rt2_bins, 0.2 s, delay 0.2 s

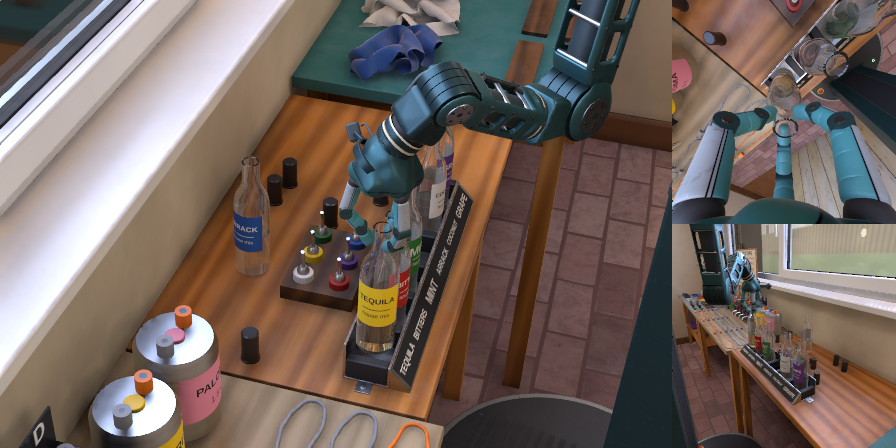R 271 299 241, 0 0 -100, -90 -43 0, 20, tips 0 -18 152, 18 10 152, -15 8 152. Base. Camera -208 1405 1174, 36 -71 -60, -88 -46 3

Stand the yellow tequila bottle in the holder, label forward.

0 128 128 120 128 128 128 246 128 128 129 128 128 128 128 128 128 128 128 128
